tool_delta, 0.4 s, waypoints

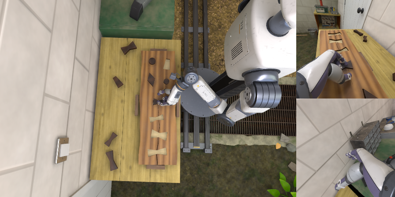R -28 694 627, -83 45 -33, -38 -1 93, 96, tips 15 -12 123, 21 106 124, 4 106 125, -13 107 122, -28 104 102. L 68 1053 186, -66 75 8, 4 -7 100, 15, tips 15 -24 124, 18 -65 124, 7 -43 74, -10 -40 66, -21 -39 60. Base. Camera 1974, 1 98 17, 100 -1 0

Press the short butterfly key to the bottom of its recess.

R500500502500500500500 L485500514499497499504t500500500i494491502m500500500r500500500l500500500 B500500500
